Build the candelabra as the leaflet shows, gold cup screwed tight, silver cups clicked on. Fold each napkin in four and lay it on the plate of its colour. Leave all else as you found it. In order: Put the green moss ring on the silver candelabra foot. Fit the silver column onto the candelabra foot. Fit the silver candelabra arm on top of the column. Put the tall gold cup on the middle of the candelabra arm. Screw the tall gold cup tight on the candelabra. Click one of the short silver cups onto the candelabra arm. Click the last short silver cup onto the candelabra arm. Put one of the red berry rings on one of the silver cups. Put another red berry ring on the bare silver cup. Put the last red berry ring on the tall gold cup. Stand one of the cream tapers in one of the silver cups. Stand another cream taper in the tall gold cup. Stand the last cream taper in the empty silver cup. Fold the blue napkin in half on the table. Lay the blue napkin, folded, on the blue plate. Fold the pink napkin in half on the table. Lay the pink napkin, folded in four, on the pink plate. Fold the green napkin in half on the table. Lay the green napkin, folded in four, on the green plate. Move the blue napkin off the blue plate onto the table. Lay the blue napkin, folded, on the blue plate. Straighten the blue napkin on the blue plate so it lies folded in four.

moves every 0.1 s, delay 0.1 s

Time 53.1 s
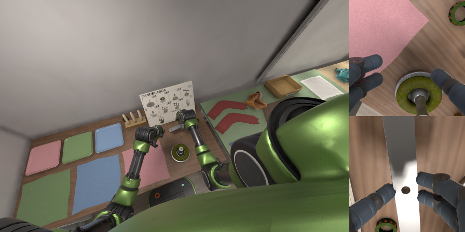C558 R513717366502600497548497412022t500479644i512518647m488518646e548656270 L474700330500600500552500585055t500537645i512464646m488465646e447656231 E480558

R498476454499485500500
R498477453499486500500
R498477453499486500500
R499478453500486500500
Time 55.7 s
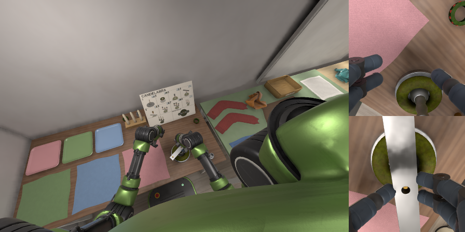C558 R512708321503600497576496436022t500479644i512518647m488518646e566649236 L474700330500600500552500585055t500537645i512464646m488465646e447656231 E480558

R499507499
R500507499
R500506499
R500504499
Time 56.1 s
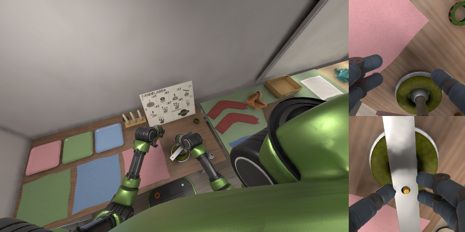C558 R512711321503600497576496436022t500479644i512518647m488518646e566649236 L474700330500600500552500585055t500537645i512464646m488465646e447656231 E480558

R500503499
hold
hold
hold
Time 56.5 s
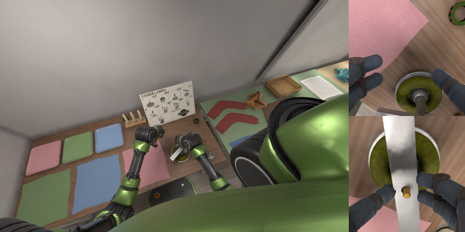C558 R512713321503600497576496436022t500479644i512518647m488518646e566649236 L474700330500600500552500585055t500537645i512464646m488465646e447656231 E480558

R500500498t500513496i500488496m500489496
Rt500504499i500496499m500496499
Rt500499500i500501500m500501500
Rt500498500i500502500m500502500
R500500499t500497500i500503500m500503500
Rt500496500i500504500m500504500
Rt500487500i500514500m500513500
Ri500514500m500514500
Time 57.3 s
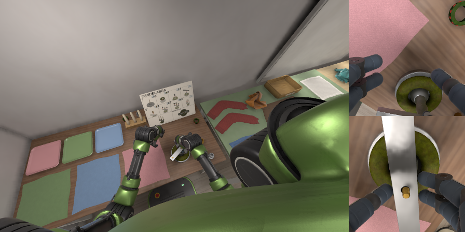C558 R512713321503600497576496436028t500475645i512521647m488521646e566649236 L474700330500600500552500585055t500537645i512464646m488465646e447656231 E480558

hold
hold
hold
hold
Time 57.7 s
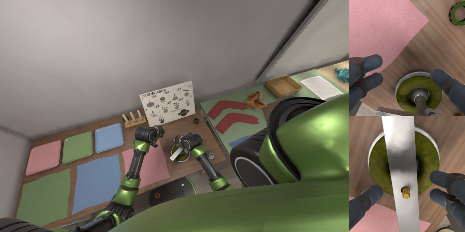C558 R512713321503600497576496436053t500464645i512534647m488534647e566649236 L474700330500600500552500585055t500537645i512464646m488465646e447656231 E480558

Rm500501500
Rt500500501
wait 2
R500496499
R500492499
R500484499
R501477500
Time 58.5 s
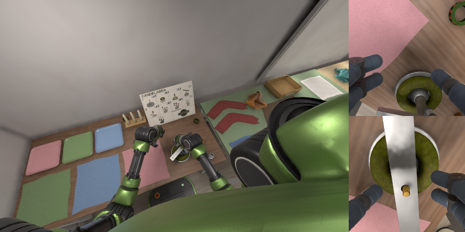C558 R512712321503600497576496436055t500463646i512535647m488536646e566649236 L474700330500600500552500585055t500537645i512464646m488465646e447656231 E480558

R507471506
R514471513500498500500
R523480523501497500500
R529490529501495500500
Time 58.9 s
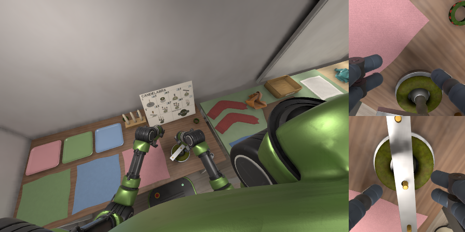C558 R514704323503600497577496436055t500463646i512535647m488536646e564649236 L473700330500600500552500585055t500537645i512464646m488465646e447656232 E480558

R534498533501495500500
R536502535500494500500
R539505532500494500500
R542507527500493500500
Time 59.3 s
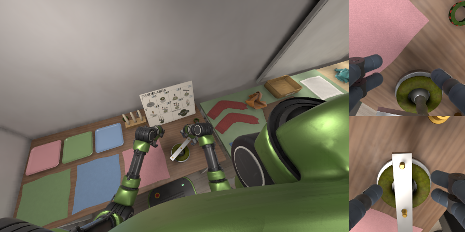C558 R525702335502600498581497441055t500463646i512535647m488536646e555652240 L474700330500600500552500585055t500537645i512464646m488465646e447656231 E480558

R545511518501494500500
R546514510501494499500
R545519503501494499500
R542524499500494499500
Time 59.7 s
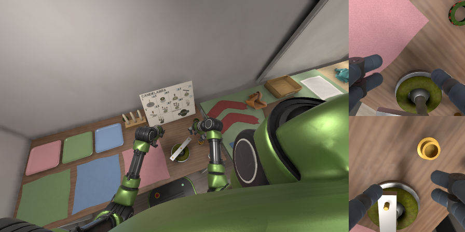C558 R538705341502600498584497446055t500463646i512535647m488536646e548654246 L474700330500600500552500585055t500537645i512464646m488465646e447656231 E480558

R533532497500495499500
R522538496
R512538496
R506534496
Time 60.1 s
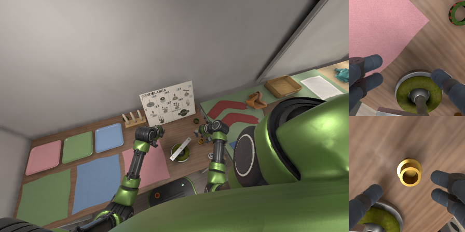C558 R550717341503600498587497451055t500463646i512535647m488536646e545654249 L473700330500600500552500585055t500537645i512464646m488465646e447656231 E480558

R502525497
R501517497
R500509498
hold
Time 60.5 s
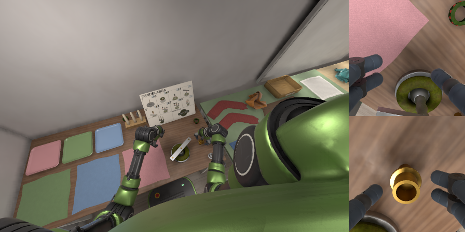C558 R551725340503600498587496451055t500463646i512535647m488536646e545654250 L474700330500600500552500585055t500537645i512464646m488465646e447656231 E480558

hold
R500500499
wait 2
Rt500505500i500495500m500495500
hold
Rt500505500i500495500m500495500
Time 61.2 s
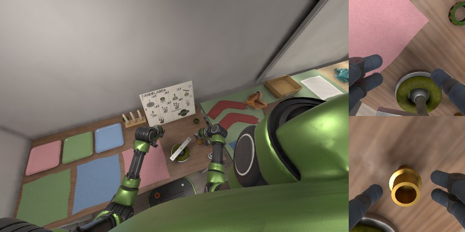C558 R551726340503600499587496451054t500464646i512535647m488535647e545654250 L474700330500600500552500585055t500537645i512464646m488465646e447656231 E480558

Rt500506500i500494500m500495500
Rt500506500i500494500m500495500
Rt500506500i500494500m500495500
Rt500506500i500494500m500495500
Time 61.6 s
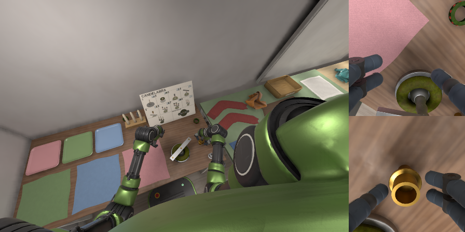C558 R551726340503600499587496451041t500471646i512528647m488529647e545654250 L473700330500600500552500585055t500537645i512464646m488465646e447656231 E480558

Rt500506500i500494500m500495500
Rt500506500i500494500m500495500
Rt500506500i500494500m500495500
Rt500506500i500494500m500495500
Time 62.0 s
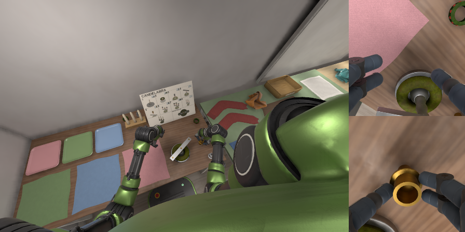C558 R551726340503600499587496451028t500478646i512521647m488523647e545654250 L474700330500600500552500585055t500537645i512464646m488465646e447656231 E480558

Rt500501499i500499499m500495500
Rt500500499m500495500
Rt500507497i500495498m500497499
Rt500515495i500489497m500493497
